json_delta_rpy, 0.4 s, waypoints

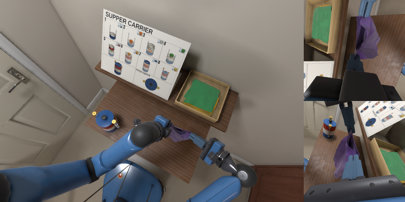R 487 -170 373, 31 84 -45, 82 0 58, 2. L 484 -46 380, 55 -25 -79, -82 0 -57, 2. Base. Camera 293 -51 1037, 36 17 -92, 47 -88 2

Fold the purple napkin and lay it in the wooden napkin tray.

{"right": {"position": {"x": 0.7, "y": -2.1, "z": 12.3}, "rotation": {"roll": 0.2, "pitch": -1.4, "yaw": -0.5}, "grip": 0.03}, "left": {"position": {"x": 1.0, "y": -0.9, "z": 12.1}, "rotation": {"roll": 0.2, "pitch": -1.4, "yaw": 0.0}, "grip": 0.03}, "base": {"forward": 0.1, "left": 0.0, "turn_left": 0.0}}
